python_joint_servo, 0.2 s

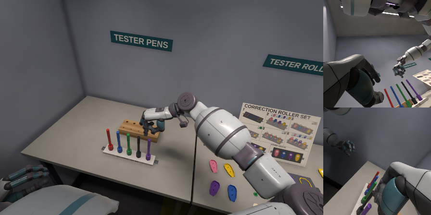R joints 88 63 -68 112 122 -62 -52, 577 -160 1050, -8 25 -97, 0 97 25, 0, tips 30 54 100, 26 60 154, 8 54 93. L joints -36 9 16 137 147 -50 -123, 293 177 966, 78 -57 -26, -21 15 -96, 30, tips 22 -33 154, 30 -83 155, 6 -84 154. Torso joints 488. Base. Camera 74 -304 1598, 79 13 -60, 23 -97 8
right.servo_j([1.533, 1.098, -1.183, 1.953, 2.127, -1.080, -0.904])
right.gripper.move(0.000)
right.move_thumb(0.030, 0.054, 0.100)
right.move_index(0.026, 0.060, 0.154)
right.move_middle(0.008, 0.054, 0.093)
left.servo_j([-0.621, 0.159, 0.278, 2.393, 2.561, -0.866, -2.147])
left.gripper.move(0.030)
left.move_thumb(0.022, -0.033, 0.154)
left.move_index(0.030, -0.083, 0.155)
left.move_middle(0.006, -0.084, 0.154)
torso.move(0.488)
base.move(0.000, 0.000, 0.000)

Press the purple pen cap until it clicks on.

right.servo_j([1.517, 1.061, -1.169, 1.859, 2.235, -1.224, -1.075])
right.move_thumb(0.030, 0.055, 0.100)
right.move_index(0.026, 0.061, 0.154)
right.move_middle(0.009, 0.054, 0.093)
left.servo_j([-0.622, 0.158, 0.278, 2.394, 2.562, -0.869, -2.148])
left.move_index(0.030, -0.083, 0.154)
left.move_middle(0.006, -0.083, 0.154)
